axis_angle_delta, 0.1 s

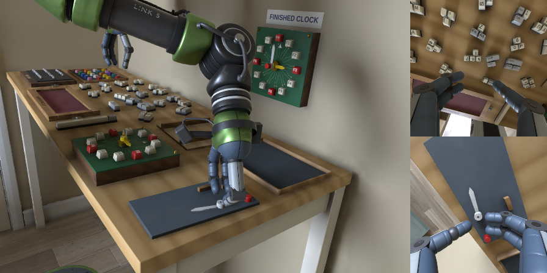R 295 -404 840, 0 0 -100, 42 91 0, 20, tips 0 -19 130, 12 18 130, -12 18 130. L 377 261 955, 0 -1 -100, 26 -97 1, 50, tips 0 34 145, 12 -34 146, -12 -33 147. Base. Camera -10 -746 1129, 56 74 -37, 81 -58 6

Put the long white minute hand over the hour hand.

right position: 0.0 0.0 -0.9; rotation: -0.55 -0.78 0.31 0.1; gripper: 2.0; thumb: 0.0 0.0 0.0; index: 0.0 0.0 0.0; middle: 0.0 0.0 0.0
left position: 0.0 0.0 0.0; gripper: 5.0; thumb: 0.0 0.0 0.0; middle: 0.0 0.0 0.0
base: 0.0 0.0 0.0
